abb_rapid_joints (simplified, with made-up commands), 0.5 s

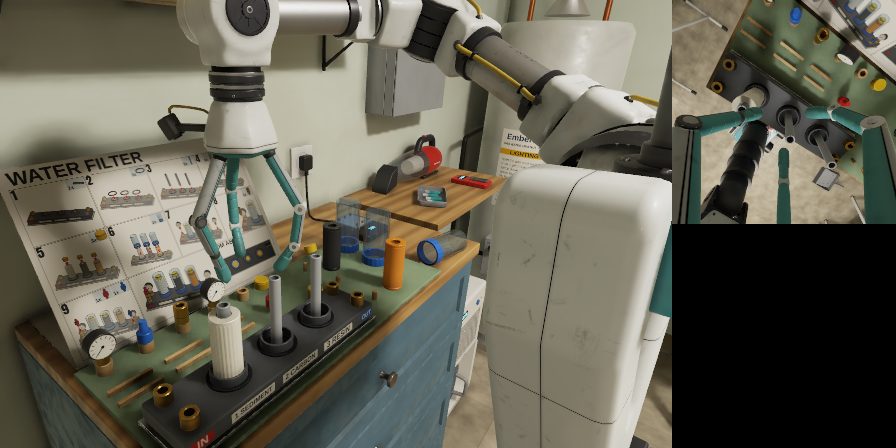R joints 120 14 -96 99 -65 87 -19, 391 94 177, 0 0 -100, 21 -98 0, 64, tips 0 -38 199, 33 19 199, -34 19 200. Torso joints 322. Base. Camera -37 363 433, 66 -65 -38, -70 -71 2
MoveAbsJ [119.6,13.8,-96.3,99.0,-64.8,86.6,-19.1], v10, fine, tool0;
g_MoveTo 63.7;
Set_thumb [0.0,-38.2,199.3];
Set_index [33.1,18.8,199.2];
Set_middle [-33.6,19.0,199.5];
Set_torso [322.3];
Set_base [0.0,0.0,0.0];

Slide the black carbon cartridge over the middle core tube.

MoveAbsJ [117.6,31.7,-99.2,101.7,-69.2,89.9,-33.9], v300, fine, tool0;
g_MoveTo 64.1;
Set_thumb [0.0,-38.9,199.2];
Set_index [32.9,18.5,199.2];
Set_middle [-33.8,19.8,199.6];
Set_base [0.0,-0.1,0.0];
